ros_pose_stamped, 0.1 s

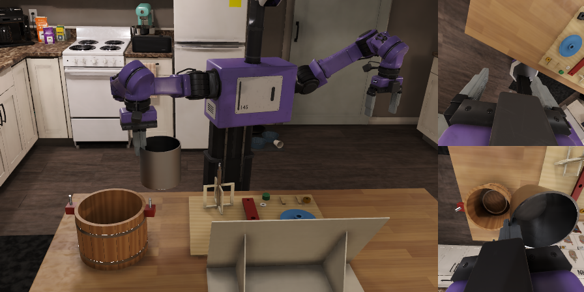R 468 -509 1187, 0 0 -100, 5 100 0, 4. L 483 328 1223, 0 0 -100, 0 -100 0, 94. Base. Camera 1543 -710 1695, -84 35 -41, 37 93 3
right_pose: {position: {x: 0.4685, y: -0.5088, z: 1.1870}, orientation: {x: 0.024, y: 1.000, z: -0.002, w: 0.002}}
right_gripper: {position: 0.0042}
left_pose: {position: {x: 0.4828, y: 0.3282, z: 1.2226}, orientation: {x: 1.000, y: 0.000, z: -0.001, w: 0.001}}
left_gripper: {position: 0.0940}
base: {forward: 0.0000, left: 0.0000, turn_left: 0.000}

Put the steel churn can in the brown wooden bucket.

right_pose: {position: {x: 0.4493, y: -0.5723, z: 1.1875}, orientation: {x: 0.271, y: 0.963, z: -0.002, w: 0.002}}
right_gripper: {position: 0.0000}
left_pose: {position: {x: 0.4827, y: 0.3281, z: 1.2226}, orientation: {x: 1.000, y: 0.000, z: 0.000, w: 0.001}}
base: {forward: 0.0003, left: 0.0000, turn_left: 0.000}
